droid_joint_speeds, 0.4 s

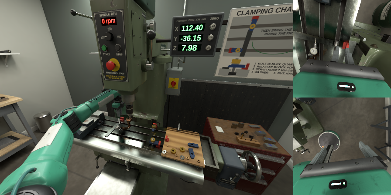R joints 162 71 -124 110 -57 115 -140, 393 -423 380, 0 0 -100, 0 -100 0, 110. L joints 74 60 -62 59 76 -97 -78, 650 634 65, 0 1 -100, 96 28 0, 19. Torso joints 676. Base. Head 32 24. Camera 134 49 552, 77 49 -41, 53 -85 0

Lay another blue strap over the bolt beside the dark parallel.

[0.00, 0.00, 0.00, -0.01, 0.00, 0.00, -0.01, 0.00, -0.35, 0.73, 0.04, 1.02, 0.34, 0.16, 0.89, 0.80, -0.001, 0.000, 0.000, 0.000, 0.00, 0.00]
